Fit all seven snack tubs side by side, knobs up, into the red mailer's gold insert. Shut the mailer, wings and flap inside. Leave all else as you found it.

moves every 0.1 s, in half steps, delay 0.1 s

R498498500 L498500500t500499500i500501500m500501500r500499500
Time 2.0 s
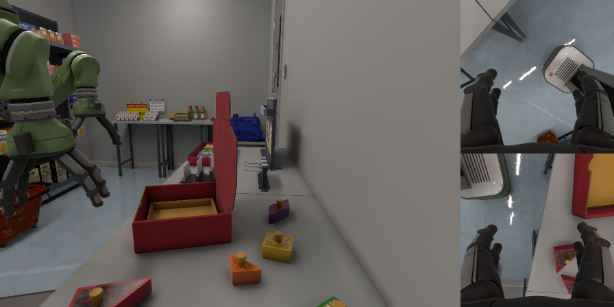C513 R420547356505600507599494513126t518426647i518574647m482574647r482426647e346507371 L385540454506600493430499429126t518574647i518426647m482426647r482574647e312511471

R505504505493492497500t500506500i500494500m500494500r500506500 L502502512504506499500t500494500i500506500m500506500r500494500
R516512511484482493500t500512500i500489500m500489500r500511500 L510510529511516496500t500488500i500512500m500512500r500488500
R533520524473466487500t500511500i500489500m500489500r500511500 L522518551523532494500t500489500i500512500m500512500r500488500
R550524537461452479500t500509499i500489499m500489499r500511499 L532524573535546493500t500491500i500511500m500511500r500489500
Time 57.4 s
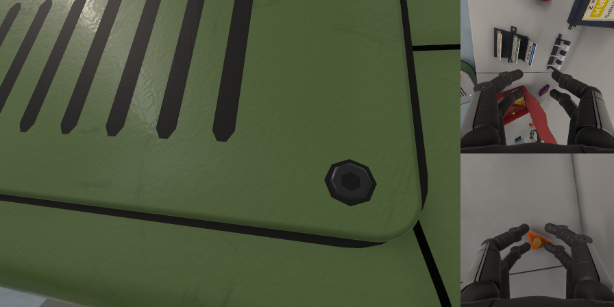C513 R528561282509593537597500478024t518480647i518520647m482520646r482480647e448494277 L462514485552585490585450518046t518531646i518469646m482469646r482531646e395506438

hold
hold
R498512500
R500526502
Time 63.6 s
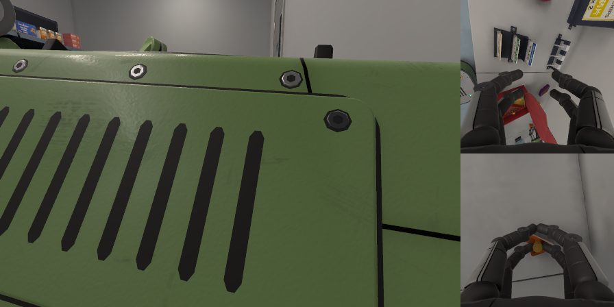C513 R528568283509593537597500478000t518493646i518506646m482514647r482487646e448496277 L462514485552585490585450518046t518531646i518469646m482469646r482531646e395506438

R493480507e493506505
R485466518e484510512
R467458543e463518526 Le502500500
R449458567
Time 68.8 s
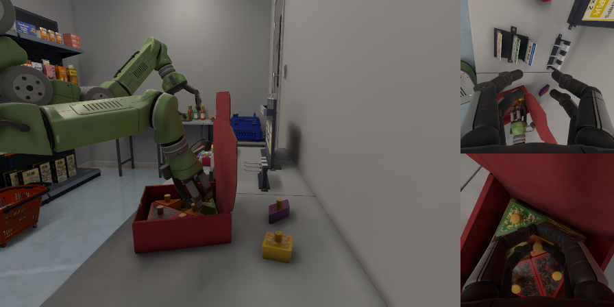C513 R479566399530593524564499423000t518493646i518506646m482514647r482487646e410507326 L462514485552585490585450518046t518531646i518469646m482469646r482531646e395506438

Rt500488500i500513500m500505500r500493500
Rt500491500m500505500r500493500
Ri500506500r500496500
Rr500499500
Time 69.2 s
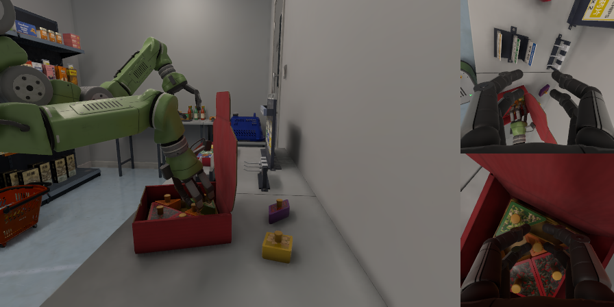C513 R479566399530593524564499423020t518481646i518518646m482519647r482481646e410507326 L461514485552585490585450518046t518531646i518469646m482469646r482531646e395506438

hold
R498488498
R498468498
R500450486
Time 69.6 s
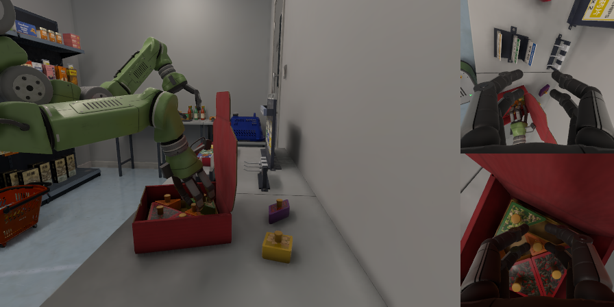C513 R479565399530593524564499423024t518480647i518520646m482520646r482480646e410507326 L462514485552585490585450518046t518531646i518469646m482469646r482531646e395506438

R506442462e497494479
R513448433
R519468408500500500500
R524488392
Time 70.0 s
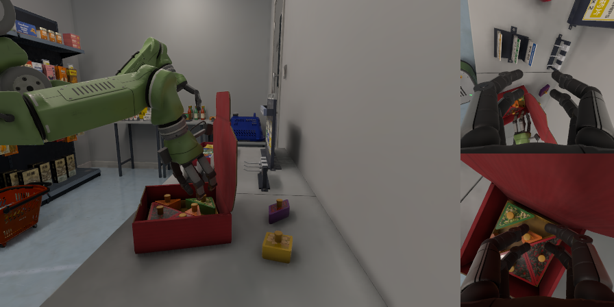C513 R481554390530592524564499423024t518480647i518520646m482520646r482480646e409506322 L461515485552585490585450518046t518531646i518469646m482469646r482531646e395506438

R524502388
R526508393502496498500
R527512399507488495500
R531512410511480492500
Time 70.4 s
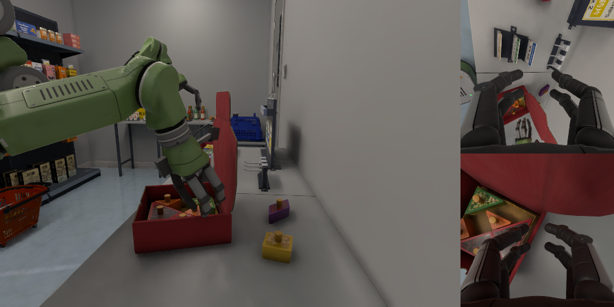C513 R487555368530592526566500425024t518480647i518520646m482520646r482480646e405508310 L462514485552585490585450518046t518531646i518469646m482469646r482531646e395506438

R537510425516472488500
R544508440518468489500
R555508450516468488500
R571508461512466490500
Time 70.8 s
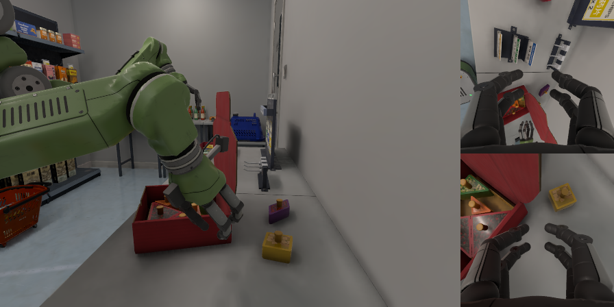C513 R494557355530586541578503438024t518480647i518520646m482520646r482480646e404512302 L461514485552585490585450518046t518531646i518469646m482469646r482531646e395506438

R586508471508466491500
R590508492503474492500
R585506524501486496500
R570504554
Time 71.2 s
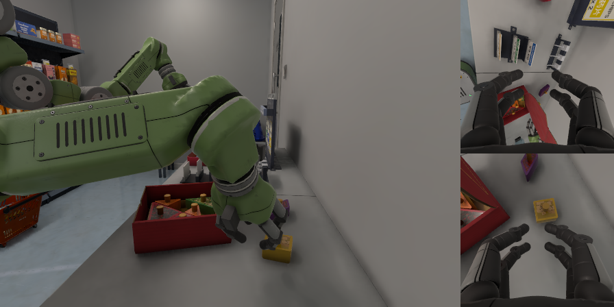C513 R513559350523582553591501458024t518480647i518520646m482520646r482480646e420510301 L462514485552585490585450518046t518531646i518469646m482469646r482531646e395506438

R554502578
R538502577
R527500561
R514500537
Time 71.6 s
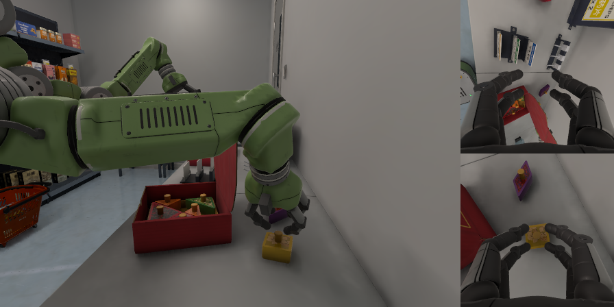C513 R524560365523582553591501459024t518480647i518520646m482520646r482480646e435504309 L462515485552585490585450518046t518531646i518469646m482469646r482531646e395506438

hold
R500498502
hold
hold
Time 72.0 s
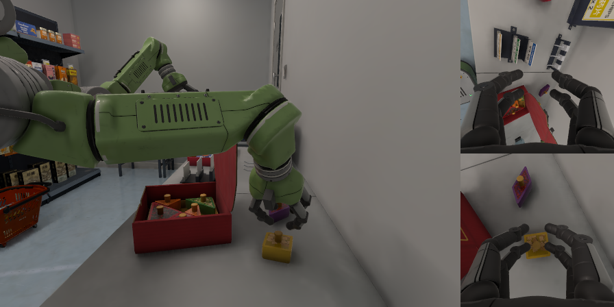C513 R526560368523582553591501459024t518480647i518520646m482520646r482480646e438502311 L461514485552585490585450518046t518531646i518469646m482469646r482531646e395506438

R496514501
R495530503
R496534501
R498528500
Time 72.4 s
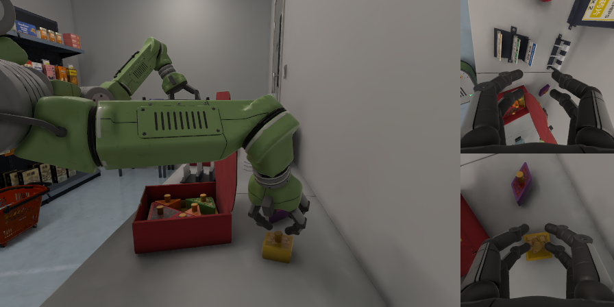C513 R526564369523582553591501459024t518480647i518520646m482520646r482480646e438503312 L461514485552585490585450518046t518531646i518469646m482469646r482531646e395506438

R498516498
hold
hold
hold
Rt500503500i500498500m500497500r500502500
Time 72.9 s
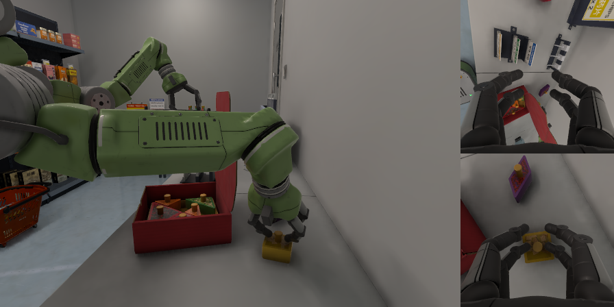C513 R526567369523582553591501459024t518480647i518520646m482520646r482480646e438504312 L461514485552585490585450518046t518531646i518469646m482469646r482531646e395506438

Rt500505500i500496500m500495500r500504500
Ri500495500r500504500
Rt500505500i500495500m500495500r500504500
Rt500505500i500495500m500495500r500504500
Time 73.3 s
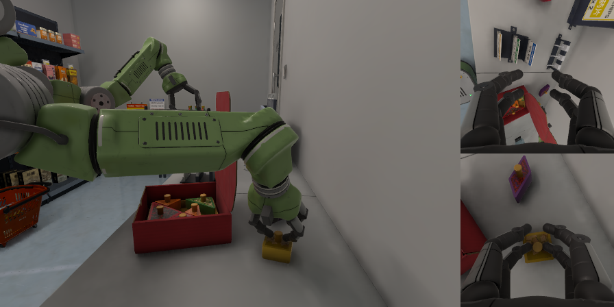C513 R526567369523582553591501459016t518484646i518516646m482516647r482483646e438504312 L462514485552585490585450518046t518531646i518469646m482469646r482531646e395506438

Rt500505500i500495500m500495500r500504500
Rt500505500i500495500m500499500r500505500
Rt500505500i500495500r500499500
Rt500505500i500495500m500500499
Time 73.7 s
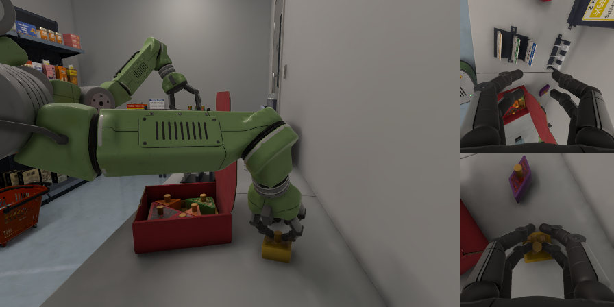C513 R526567369523582553591501459004t518491647i518511647m482514647r482486647e438504312 L461514485552585490585450518046t518531646i518469646m482469646r482531646e395506438

Rt500505500i500495500r500499499
Rt500501500i500497500m500498500r500502500
Rt500503498i500495497m500494498r500507498
R498494498t500502498i500496497
R495480493500502498500t500505497i500493496m500491496r500509496
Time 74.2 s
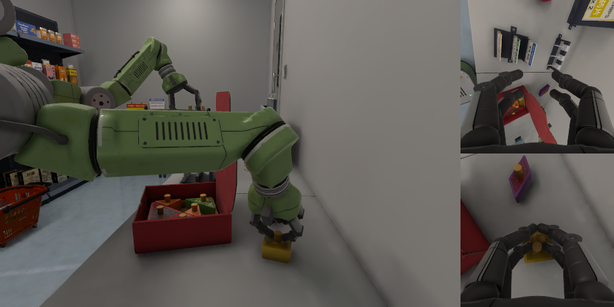C513 R526567369523582553591501459000t518494646i518507646m482514647r482486647e438504312 L462514485552585490585450518046t518531646i518469646m482469646r482531646e395506438

R492462487500506498500t500502499i500497498m500495498r500505498
R479452464500514500500i500497499
R465448442500522500500e442522470
R454452422500528500500
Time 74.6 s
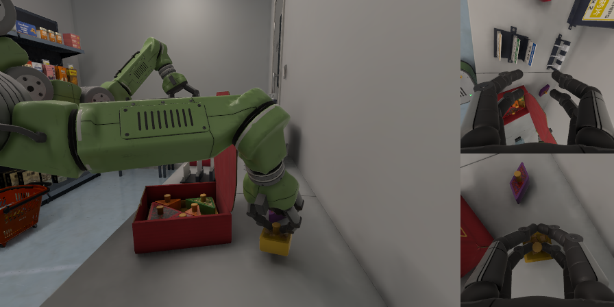C513 R523560364528582551588500452000t518494646i518507646m482513646r482486646e433505310 L462515485552585490585450518046t518531646i518469646m482469646r482531646e395506438

R449456417502530500500
R442462434502524502500
R434468459500516502500
R422474495
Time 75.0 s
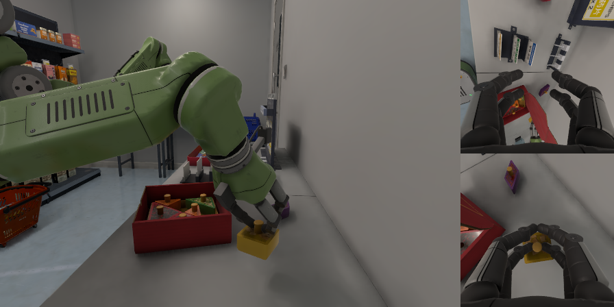C513 R512551350537581545577500437000t518494646i518507646m482513646r482486646e417510302 L461514485552585490585450518046t518531646i518469646m482469646r482531646e395506438

R412478528
R412482553
R416484565
R425486575
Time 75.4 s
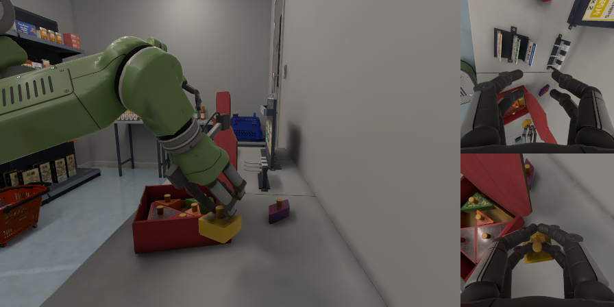C513 R495547356538581544576500435000t518494646i518507646m482513646r482486646e402511301 L461514485552585490585450518046t518531646i518469646m482469646r482531646e395506438

R432488580
R443488586
R451490591
R456490596
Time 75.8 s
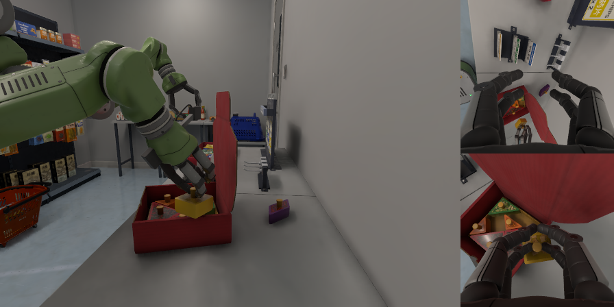C513 R482544374538582544576500435000t518494646i518507646m482513646r482486646e396510303 L461514485552585490585450518046t518531646i518469646m482469646r482531646e395506438

R460494597
R464500597
R465510594
R466526584
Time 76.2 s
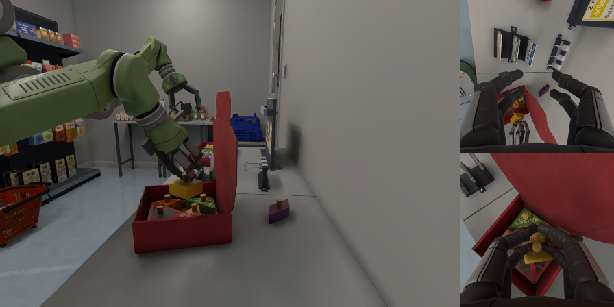C513 R474544395537582544576500435000t518494646i518507646m482513646r482486646e399509311 L462514485552585490585450518046t518531646i518469646m482469646r482531646e395506438

R472540570
R483544544
R491538517
R496522501
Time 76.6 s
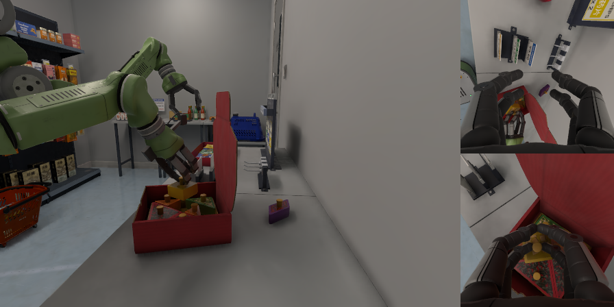C513 R469552408537582544576500435000t518494646i518507646m482513646r482486646e400509319 L462515485552585490585450518046t518531646i518469646m482469646r482531646e395506438

R498506498
hold
hold
hold
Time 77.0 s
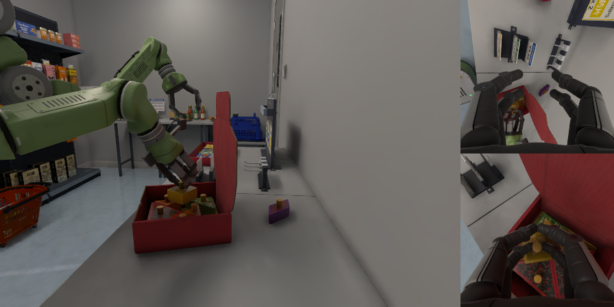C513 R469554408537582544576500436000t518494646i518507646m482513646r482486646e400511319 L461514485552585490585450518046t518531646i518469646m482469646r482531646e395506438

hold
hold
R499510496
R499522496500502500500
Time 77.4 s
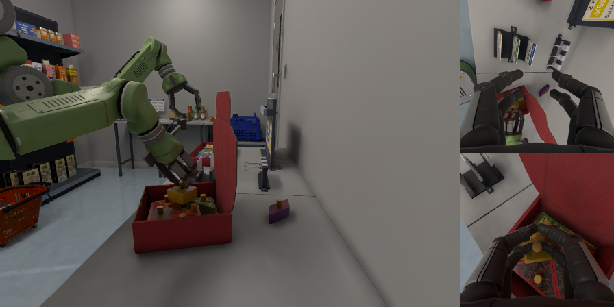C513 R469554408537582544576500436000t518494646i518507646m482513646r482486646e400511318 L462514485552585490585450518046t518531646i518469646m482469646r482531646e395506438

R497532495
R496532497
R498530498
R498526498
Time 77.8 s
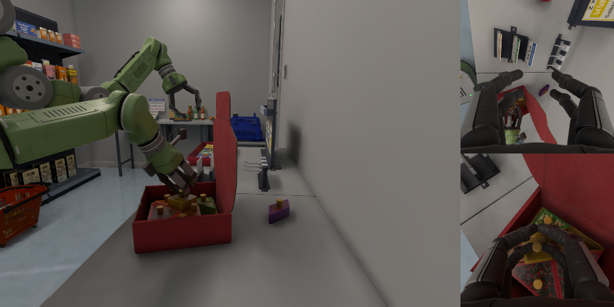C513 R469561408537582544576500435000t518494646i518507646m482513646r482486646e400512318 L462514485552585490585450518046t518531646i518469646m482469646r482531646e395506438

R498522498
R498518498
hold
R498500498
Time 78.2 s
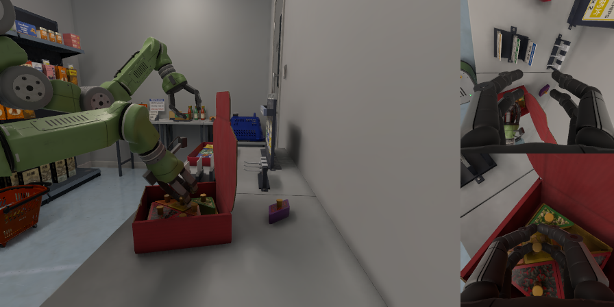C513 R469566408537582544576500435000t518494646i518507646m482513646r482486646e400514318 L462514485552585490585450518046t518531646i518469646m482469646r482531646e395506438

hold
hold
hold
Rt500501500i500498499m500496499r500504499 L493502491490488500500t500495500i500505500m500505500r500495500
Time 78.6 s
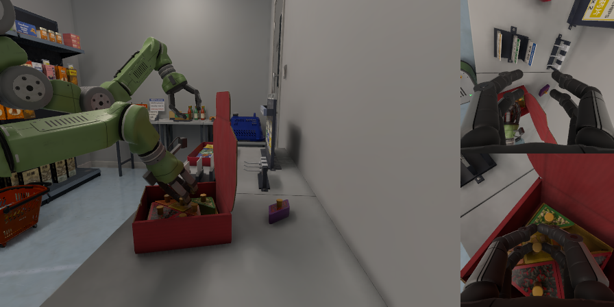C513 R469566408537582544576500435000t518494646i518507646m482513646r482486646e400514318 L461514485552585490585450518046t518531646i518469646m482469646r482531646e395506438

R498494498t500495500i500504500m500500499r500500499 L488510484478472500500t500490500i500511500m500511500r500489500
R499478496498498498500t500488500i500510500m500505500r500496500 L483516477465456500500t500497499i500506499m500506499r500494499
R499460494497492495500t500487500i500512500m500506500r500494500 L480520472455444503500t500488497i500518495m500518495r500482495
R504446476488472484500i500510501m500506501 L479522468447438503500t500497500i500502500m500502500r500498500
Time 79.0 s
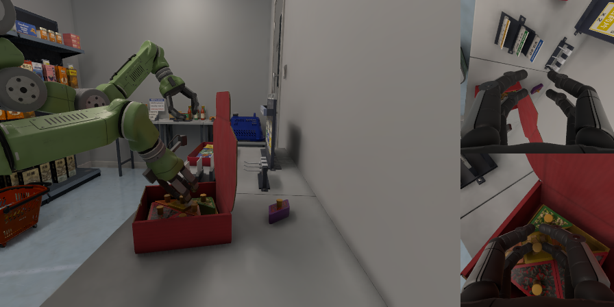C513 R469563408538582544577499436010t518487646i518512646m482516646r482484646e400514318 L459517482554583487577457546032t518524646i518477646m482477646r482523646e393507436

R511444457479450470500e496502477 L479522468442436505500t500498501i500501501m500501501r500499501
R515448446474436463500m500502500 L479520468440436506500t500500501i500502501m500502501r500498501
R516454442472432461500 L479518468440438508500t500489496i500518494m500518494r500482494
R516458442470430459500 L479516470437438512500t500498500i500503500m500503500r500497500
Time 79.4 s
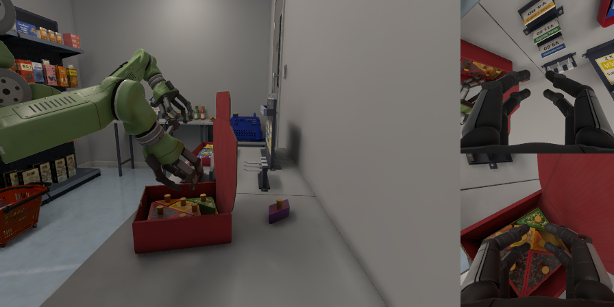C513 R472552399538580546591474469024t518480646i518520647m482520647r482480646e398513313 L455522475559578479546488588021t518520646i518482646m482482646r482518646e387510430

R516462442468430458500 L480514470437438514500t500503502i500494502m500494502r500506502
R514468441468432458500 L482512471437440514500
R514470441468432458500 L482510473437442516500i500493502m500493502r500507502
R514472441468432458500 L484508473436444518500t500501500
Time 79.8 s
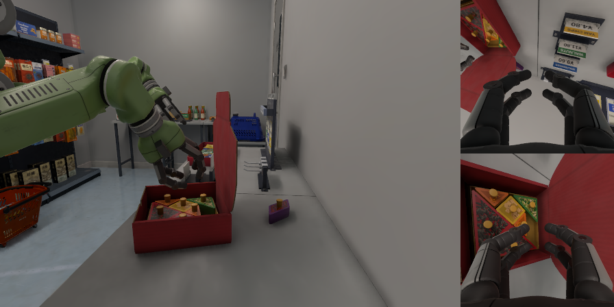C513 R475545387539579548581446523024t518480646i518520647m482520647r482480646e396514307 L452525469563573472503534594023t518520647i518481646m482481646r482519646e382510424

R514472439468432458500 L486506473436444520500
R514474437468432458500 L486504475436444522500
R516476438468432458500 L488502476437446524500
R516476438466432458500 L489502478437448526500
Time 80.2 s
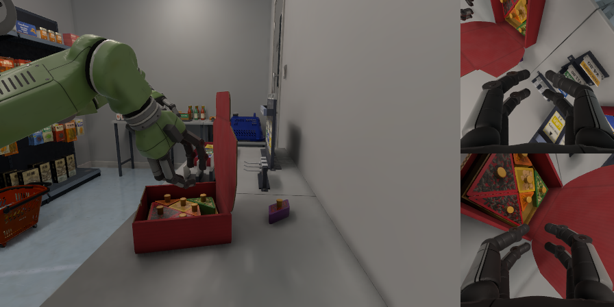C513 R478539375539578549540438567024t518480646i518520647m482520647r482480646e394515303 L449526464565568465462569562024t518520647i518480647m482480647r482520647e378507419

R517476436466432458500 L489502480435448528500e493490491
R517476434466432460500 L489502482434448530500e495496495
R517476432466432460500 L490504484436448532500e497502495
R519474432466432460500e507500495 L490504486438450532500e496506497
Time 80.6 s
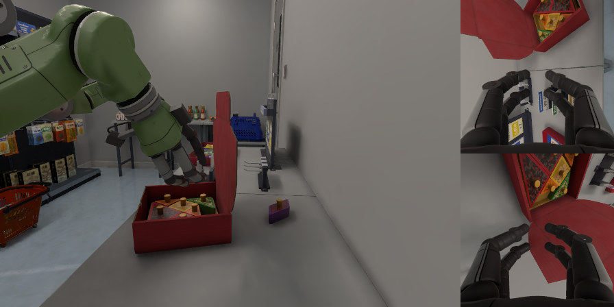C513 R482534362538578549483453587024t518480646i518520647m482520647r482480646e395516300 L447527460566564459433574506024t518520647i518480647m482480647r482520647e376505417

R519476432466432460500e515500492 L490504486438450534500e496502497
R519474432466432460500e523500494 L490504488437450536500
R519474430466432462500e515500496 L490508488437450538500e498502498
R520474428466432462500e530494493 L488510488439452537500e498508500
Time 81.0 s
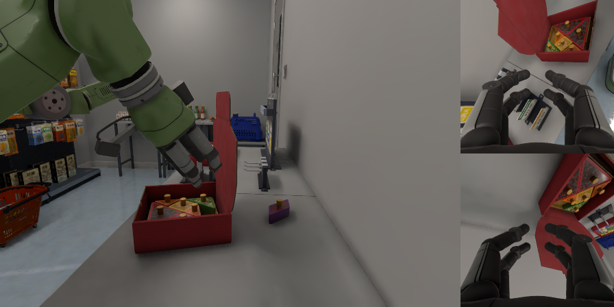C513 R486529348536579549433486573024t518480646i518520647m482520647r482480646e398516298 L445528458566561455425545451024t518520647i518480647m482480647r482520647e375504416

R520472428466430462500 L487512490444456535500
R518470428467430464500 L489508492457466527500
R516472428467430464500 L491508492470476520500
R516470426467430464500 L495504495484488512500
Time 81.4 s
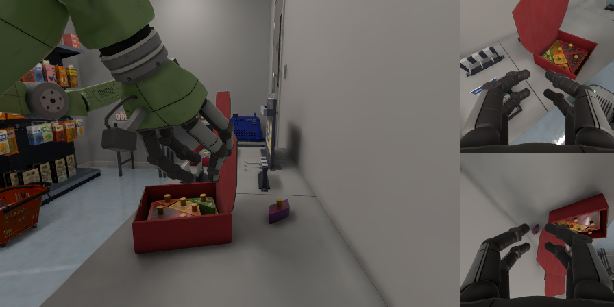C513 R490523333534582547407521530024t518480646i518520647m482520647r482480646e404514296 L443531456565559452438506422024t518520647i518480647m482480647r482520647e375504415

R516470426467430464500
R516468426469432467500
R514470427471436469500
R510474441478450476500
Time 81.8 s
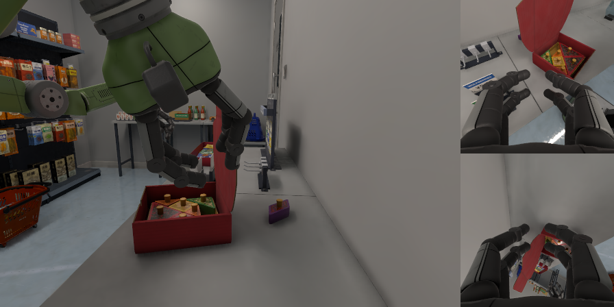C513 R494518319531584545411543482024t518480646i518520647m482520647r482480646e411511292 L443531456565559451440499420024t518520647i518480647m482480647r482520647e374503415

R505480458484466483500
R502488478491482490500
hold
hold
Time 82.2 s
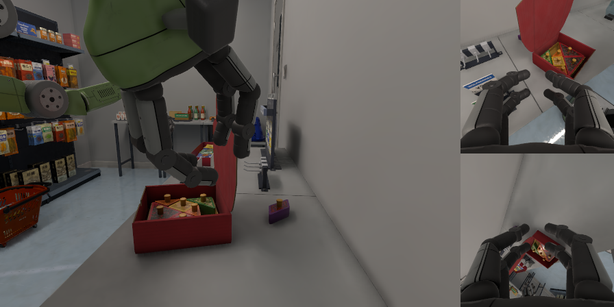C513 R495514310531585543427550454024t518480646i518520647m482520647r482480646e415507289 L443531456565559451440500420024t518520647i518480647m482480647r482520647e374503415

R498500500
hold
hold
B500502499
B501508495
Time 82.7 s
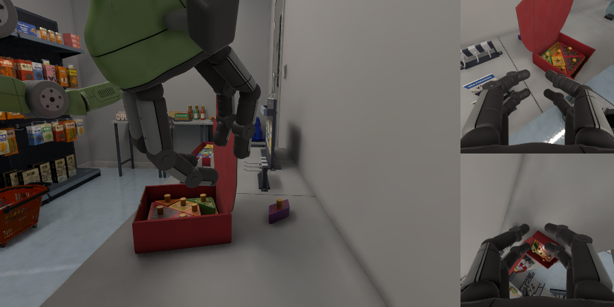C513 R495514310531585543427550454024t518480646i518520647m482520647r482480646e415507289 L443531456565559451440500420024t518520647i518480647m482480647r482520647e374503415

B503518489
B505528483
B506537478
B507545473
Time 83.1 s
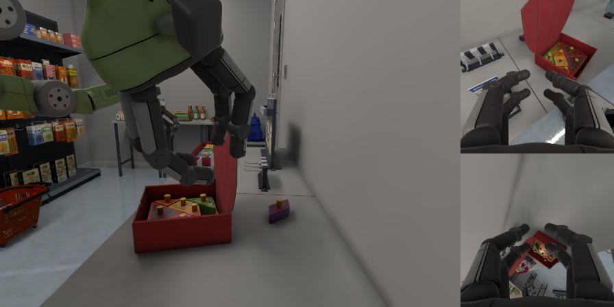C513 R494514312532585542425550457024t518480646i518520647m482520647r482480646e414507294 L447531460563559449437500422024t518520647i518480647m482480647r482520647e377503421

B509551469
B510556466
B511560464
B511563462
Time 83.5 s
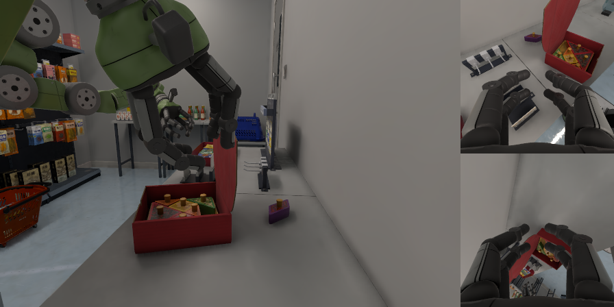C513 R492514322536585539421550464024t518480646i518520647m482520647r482480646e410507310 L458531474558559443430500428024t518520647i518480647m482480647r482520647e384503440

B511563461
B511562462
B511560464
B510557466
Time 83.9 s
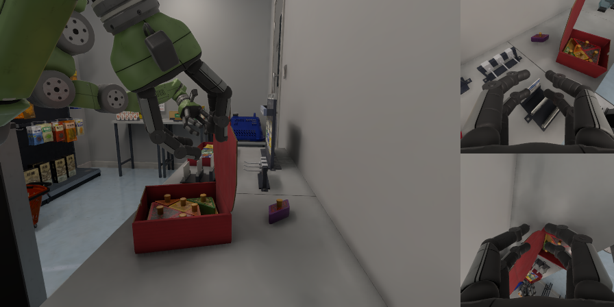C513 R490514334540585535418550473024t518480646i518520647m482520647r482480646e407507331 L474531489551559437423500437024t518520647i518480647m482480647r482520647e396503462

B509551469
B508545472
B506538477
B505530482
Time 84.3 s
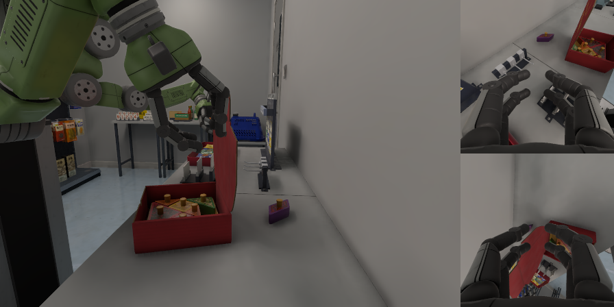C513 R490514344543585531416550480024t518480646i518520647m482520647r482480646e407507348 L487531499545559433417500444024t518520647i518480647m482480647r482520647e408503480

L495496497 B503520488
B502510494
hold
hold
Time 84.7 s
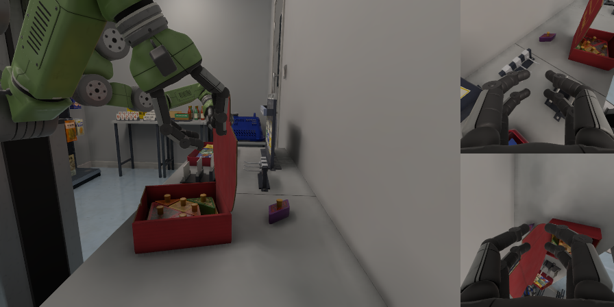C513 R490514347544585529415550483024t518480646i518520647m482520647r482480646e407507355 L492531502543559431416500446024t518520647i518480647m482480647r482520647e413503487

hold
hold
hold
L507496486
